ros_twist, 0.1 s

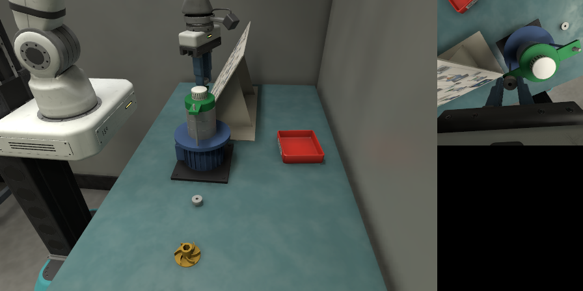R 433 42 222, 0 0 -100, -37 -93 0, 23. Base. Camera 581 -628 491, -14 81 -57, 99 15 -3

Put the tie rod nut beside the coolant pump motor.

twist: {linear: {x: 0.056, y: -0.057, z: 0.073}, angular: {x: 0.00, y: 0.01, z: -0.20}}
gripper: {position: 0.000}
cmd_vel: {linear: {x: 0.000, y: 0.000}, angular: {z: 0.00}}
